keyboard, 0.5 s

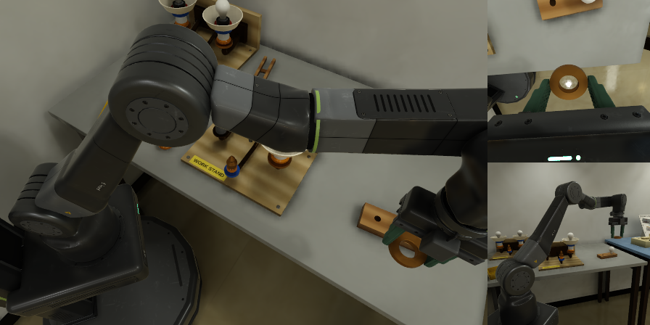R 279 468 158, 0 100 0, 85 0 -52, 57. Camera 661, 2 83 56, 100 -2 0

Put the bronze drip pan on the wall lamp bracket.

> a64 r49 w69 x8
